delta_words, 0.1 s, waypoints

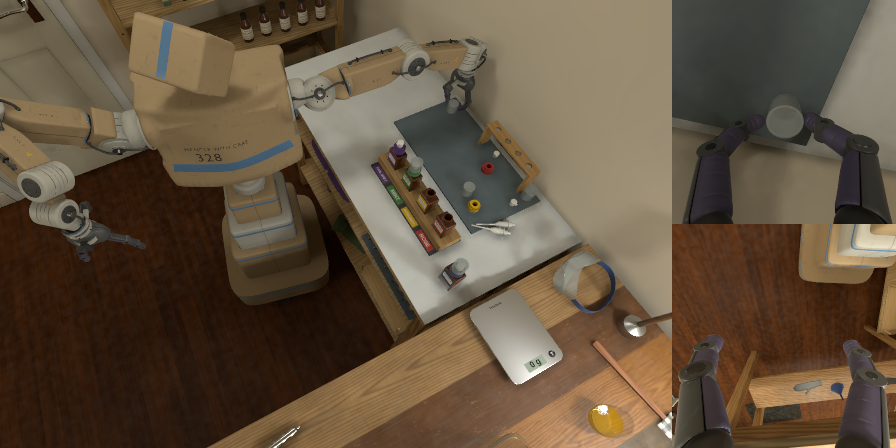R -619 960 380, 0 100 0, 97 0 25, 126, tips 0 -74 146, 0 74 147. L 433 1100 1031, 0 100 0, -68 0 73, 41, tips 0 29 146, 0 -28 147. Base. Camera 1145, -1 90 43, 100 1 0

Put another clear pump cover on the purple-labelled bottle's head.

R near 1 tipaway 0 L left 1 up 2 ccw 1 close 20t500495500i500506500 B500500500
